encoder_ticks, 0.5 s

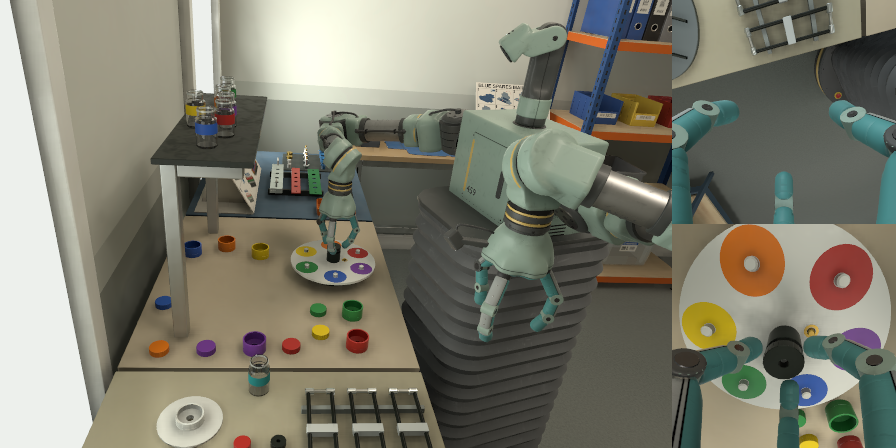R joints 73 53 -82 133 -139 114 108, 364 -221 910, 1 0 -100, -40 91 0, 42, tips 0 -29 146, 25 13 146, -22 19 146. L joints 140 75 -118 124 -113 125 -86, 333 380 1110, -1 0 -100, 0 -100 0, 85, tips 0 50 147, 44 -25 147, -44 -25 147. Torso joints 381. Base. Camera 797 849 1539, -34 -83 -44, -94 34 7
2881,2647,1119,3560,465,3342,3275,42,0,-29,146,25,13,146,-22,19,146,3637,2904,711,3463,768,3474,1071,85,0,50,147,44,-25,147,-44,-25,147,381,0,0,2048

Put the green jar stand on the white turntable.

2935,2454,1091,3502,448,3409,3373,74,0,-45,146,39,22,147,-38,23,147,3638,2903,711,3462,768,3476,1070,85,0,51,146,44,-26,146,-44,-26,146,379,0,0,2048
